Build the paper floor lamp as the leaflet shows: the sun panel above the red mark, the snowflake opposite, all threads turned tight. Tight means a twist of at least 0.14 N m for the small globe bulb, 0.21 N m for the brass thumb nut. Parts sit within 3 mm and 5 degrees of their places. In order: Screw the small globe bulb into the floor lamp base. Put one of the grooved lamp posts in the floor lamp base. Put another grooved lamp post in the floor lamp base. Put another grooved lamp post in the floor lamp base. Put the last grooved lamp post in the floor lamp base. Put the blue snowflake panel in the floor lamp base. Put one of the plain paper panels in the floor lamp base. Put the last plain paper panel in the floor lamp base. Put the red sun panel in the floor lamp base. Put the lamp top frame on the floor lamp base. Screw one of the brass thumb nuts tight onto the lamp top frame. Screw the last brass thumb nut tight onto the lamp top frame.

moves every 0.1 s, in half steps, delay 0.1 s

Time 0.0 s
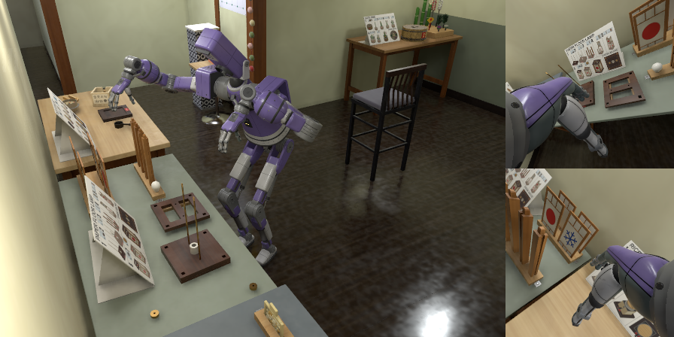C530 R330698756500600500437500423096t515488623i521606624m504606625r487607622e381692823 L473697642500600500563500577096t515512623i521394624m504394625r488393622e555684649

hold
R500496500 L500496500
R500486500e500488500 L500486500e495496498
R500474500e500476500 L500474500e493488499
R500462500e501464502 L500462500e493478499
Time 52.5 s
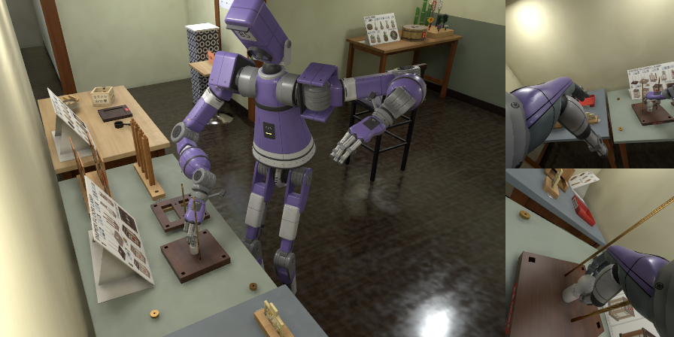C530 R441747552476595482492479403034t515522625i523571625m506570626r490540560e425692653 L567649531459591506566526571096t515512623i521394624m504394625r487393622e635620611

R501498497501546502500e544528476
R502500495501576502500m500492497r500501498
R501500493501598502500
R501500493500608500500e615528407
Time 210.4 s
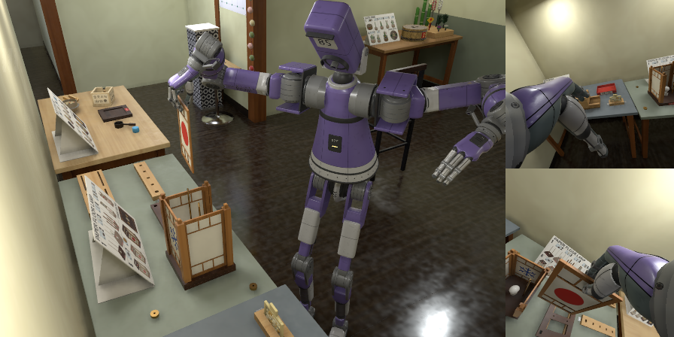C530 R439630584494600507408497461002t516538624i524554626m506554625r490543555e460626652 L632649502459591505564526572096t515512623i521394624m504394625r487393622e697620583

R566498418504498503500e498452429
R565502419503498501500e503456429
R565504416503496501500e508458422
R565508419503496501500e514458424
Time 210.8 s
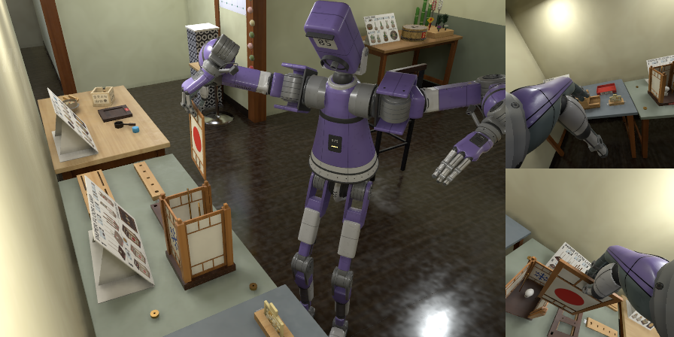C530 R455629564492599510409497459002t516538624i524554626m506555625r490543555e460614632 L632649502459591504564526572096t515512623i521394624m504394625r487393622e697620583

R561514425501498502500e519454435
R554520433501498502500e523452444
R536524455501498502500e518464469
R519532475e511480486
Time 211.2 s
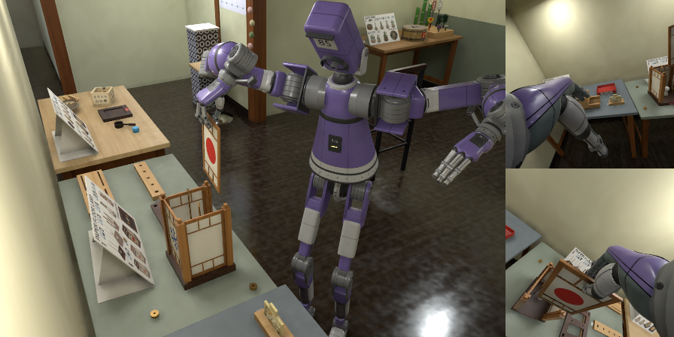C530 R466632550490599511410496457002t516538624i524554626m506555625r490543555e463607621 L632649502459591505564526572096t515512623i521394624m504394625r487393622e697620583

R505522493
R502508499
hold
hold
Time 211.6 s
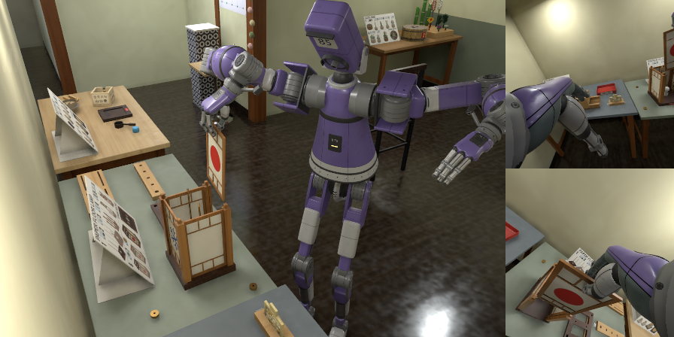C530 R469636547490599512410496457002t516538624i524554626m506555625r490543555e465604619 L632649502459591505564526572096t515512623i521394624m504394625r487393622e697620583

hold
R500504500505496502500
R503508501508492503500e504492498
R504518500508494503500e504488503
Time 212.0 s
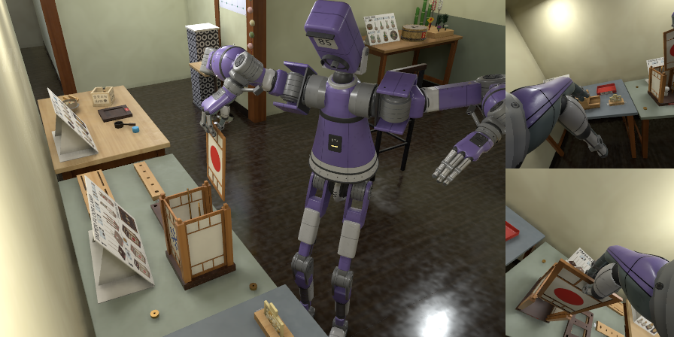C530 R469637547489598514411496455002t516538624i524554626m506555625r490543555e465604619 L632649502458591505564526572096t515512623i521394624m504394625r487393622e697620583

R503524501e503494501
R504528498503498501500e497506499
R503526496500498500500e500504496
R502520490e498508492
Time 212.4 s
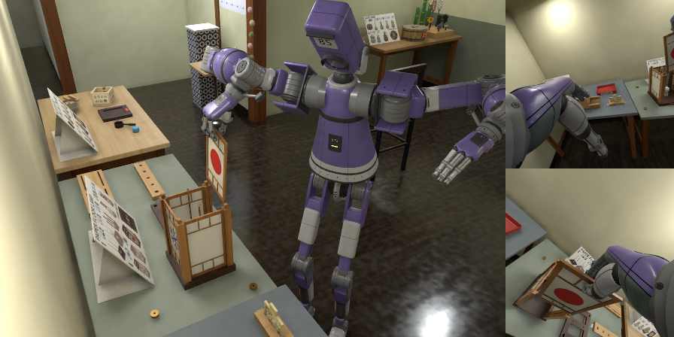C530 R469641547487598516412496453002t516538624i524554626m506555625r490543555e465603619 L632649502458591504564526572096t515512623i521394624m504394625r487393622e697620583

R499502489t501511496i499494498m500495497e502502490
R496500491e502498495
R494500492
R495500498497500499500
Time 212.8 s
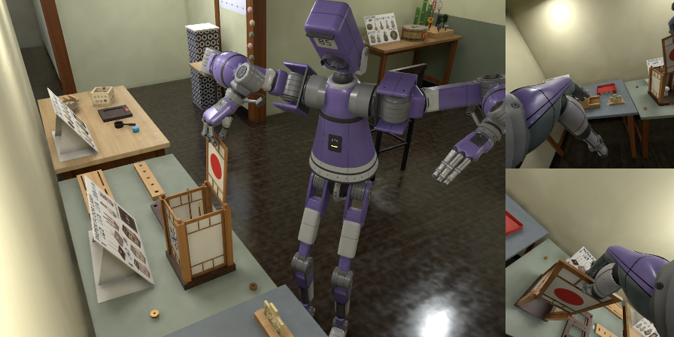C530 R469644545488598516412497452001t516538624i524554626m506555625r490543555e465604617 L632649502458591505564526572096t515512623i521394624m504394625r487393622e697620583

R496502502494500496500
R500502509490500494500
R502504513487500493500
R503504510
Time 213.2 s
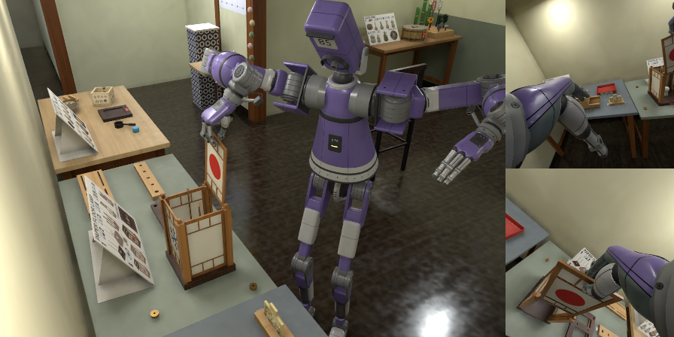C530 R468644545490599512412497453001t516538624i524554626m506555625r490543555e464605620 L632649502458591505564526572096t515512623i521394624m504394625r487393622e697620583

hold
hold
hold
hold
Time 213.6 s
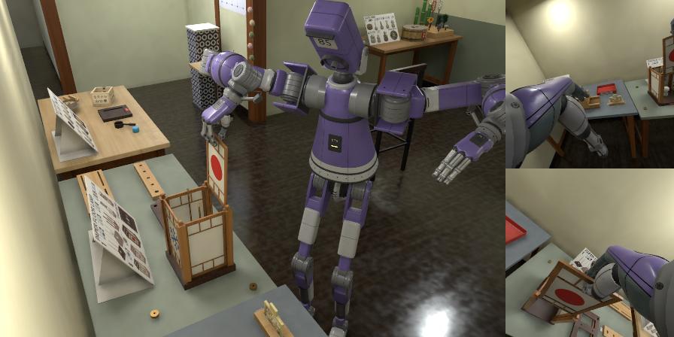C530 R469645546492599508412497452001t516538624i524554626m506555625r490543555e463606623 L632649502458591505564526572096t515512623i521394624m504394625r487393622e697620583

hold
hold
hold
hold
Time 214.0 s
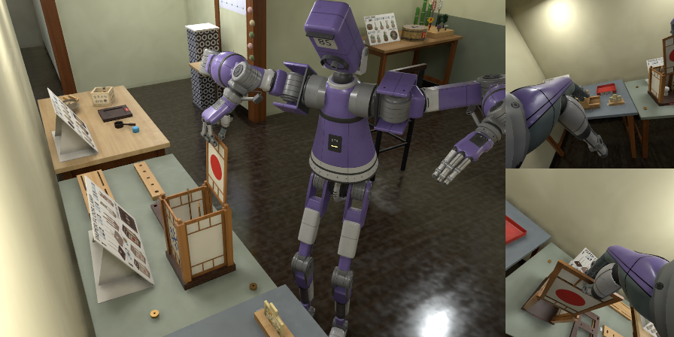C530 R469645546492599509412497452001t516538624i524554626m506555625r490543555e463606622 L632649502458591505564526572096t515512623i521394624m504394625r487393622e697620583

hold
R495502503496500497500
R489506505493500495500
R489514505493498495500
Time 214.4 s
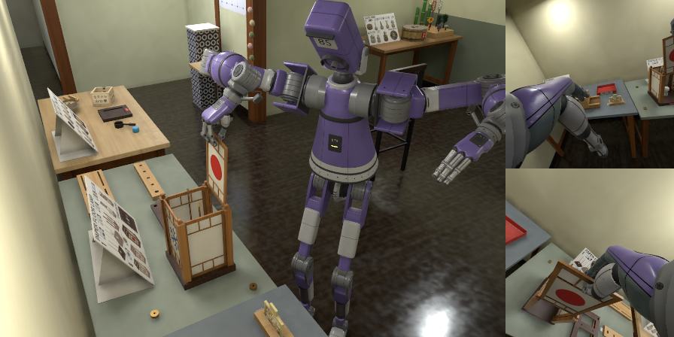C530 R469645546492599508412497452001t516538624i524554626m506555625r490543555e463606623 L632649502458591505564526572096t515512623i521394624m504394625r487393622e697620583

R494520505
R494516510496498497500
R491510513496498497500
R489506519496500497500
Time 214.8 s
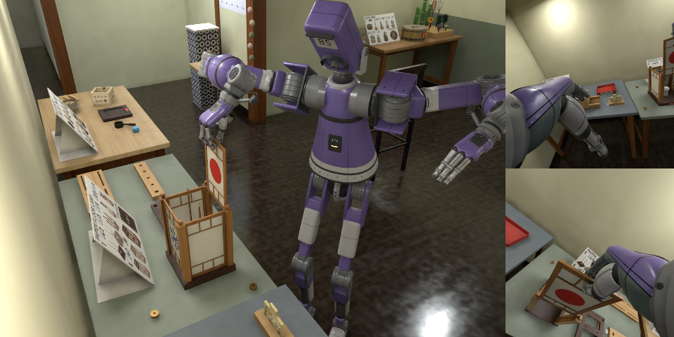C530 R467648547495600504413498451001t516538624i524554626m506555625r490543555e462610627 L632649502458591505564526572096t515512623i521394624m504394625r487393622e697620583

R490504521494500496500
R491504518494500496500
R492504515496502497500
R495502512499504498500
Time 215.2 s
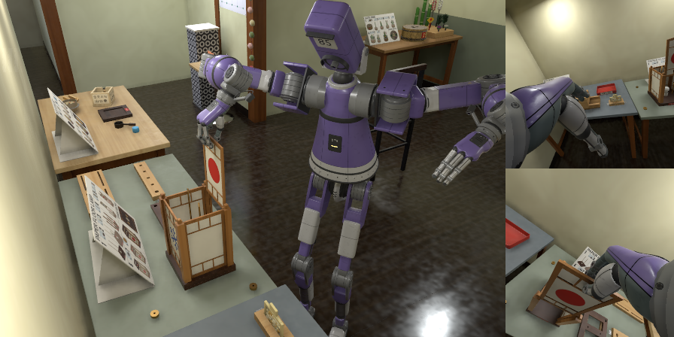C530 R465649551498600500413498451001t516538624i524554626m506555625r490543555e460613634 L632649502458591505564526572096t515512623i521394624m504394625r487393622e697620583

R499500507499504498500
R500500504499504498500
R500502504498504501500
R500502504498504501500
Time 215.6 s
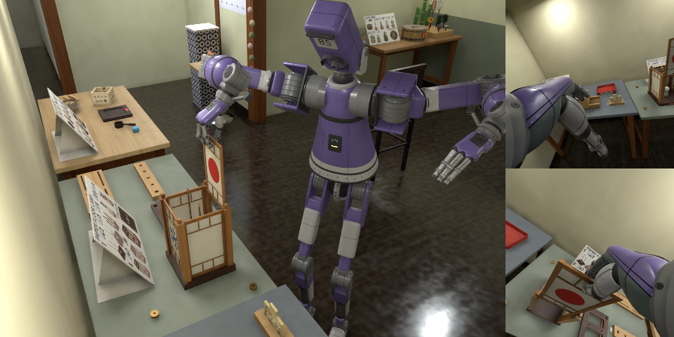C530 R464649553499600499411498454001t516538624i524554626m506555625r490543555e460614636 L632649502458591505564526572096t515512623i521394624m504394625r487393622e697620583

R500502504
R499504503
R497506499500496500500
hold
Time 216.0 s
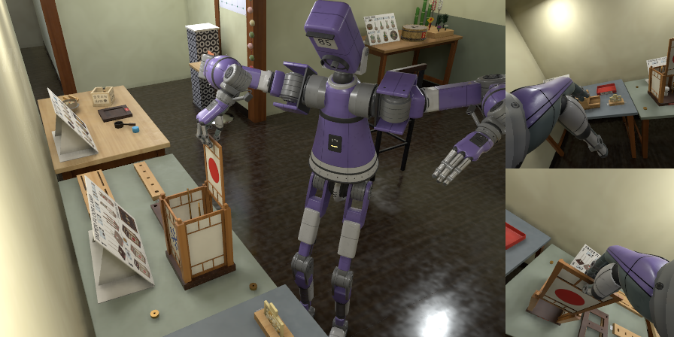C530 R464650554498600498411498455001t516538624i524554626m506555625r490543555e460614636 L632649502458591505564526572096t515512623i521394624m504394625r487393622e697620583

hold
hold
Rm500496499
hold
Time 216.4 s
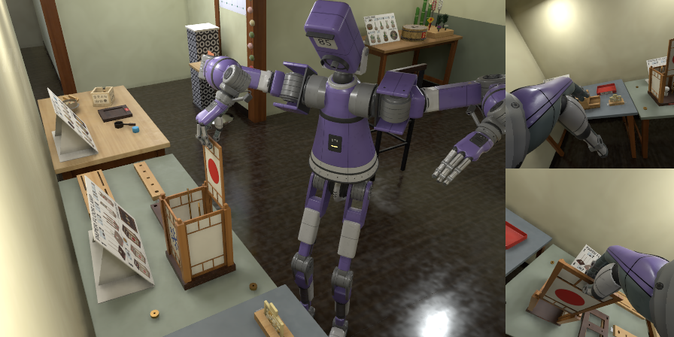C530 R464651554498600498411498454001t516538624i524554626m506555625r490543555e460615637 L632649502458591505564526572096t515512623i521394624m504394625r487393622e697620583

hold
R502518499
R501536497
R502550499
